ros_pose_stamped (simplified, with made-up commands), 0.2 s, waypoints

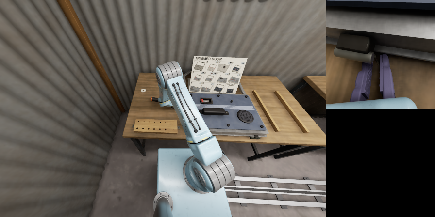R 553 29 15, 24 -76 -61, -95 -30 0, 14. Base. Head 0 55. Camera 12 185 741, 57 0 -82, 0 -100 0
pose: {position: {x: 0.5526, y: 0.0288, z: 0.0154}, orientation: {x: 0.723, y: -0.529, z: 0.358, w: 0.262}}
gripper: {position: 0.0138}
base: {forward: 0.0000, left: 0.0000, turn_left: 0.000}
head: {pan: 0.000, tilt: 0.961}

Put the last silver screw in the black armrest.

pose: {position: {x: 0.5531, y: 0.0270, z: 0.0142}, orientation: {x: 0.724, y: -0.529, z: 0.358, w: 0.262}}
base: {forward: 0.0000, left: -0.0004, turn_left: 0.000}
